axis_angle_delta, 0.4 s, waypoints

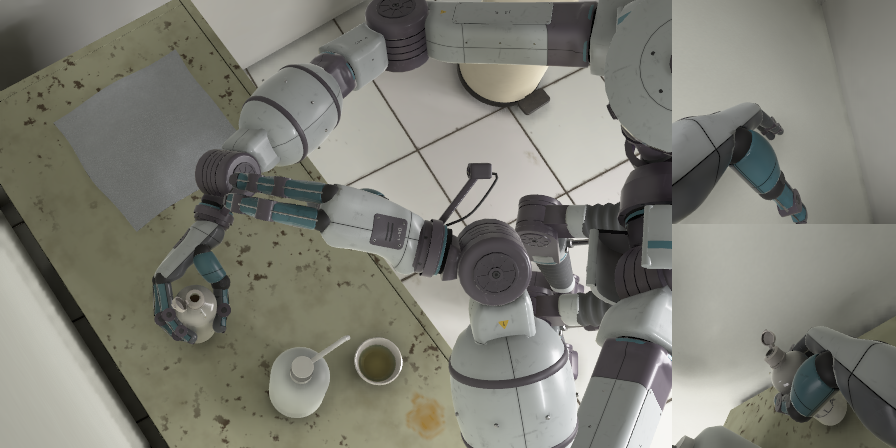R 787 388 102, -48 83 -28, 86 50 0, 26, tips 19 33 151, 31 80 153, 6 80 153. L 686 323 545, 80 -25 -55, -60 -30 -74, 119, tips 21 14 152, 30 -128 154, 6 -130 155. Camera 644 734 1565, -2 -36 -93, -98 -16 9

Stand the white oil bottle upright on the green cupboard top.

right position: -0.1 0.0 -1.5; rotation: -0.07 -0.44 -0.89 0.5; gripper: 1.2; thumb: 0.5 2.5 -0.7; index: -0.1 -1.8 -0.5; middle: 0.0 -0.8 -0.3
left position: -0.1 -0.1 0.1; rotation: 0.70 0.53 -0.48 0.1; gripper: 11.8; thumb: 0.0 0.0 0.0; index: 0.0 -0.1 -0.1; middle: 0.0 0.0 0.0
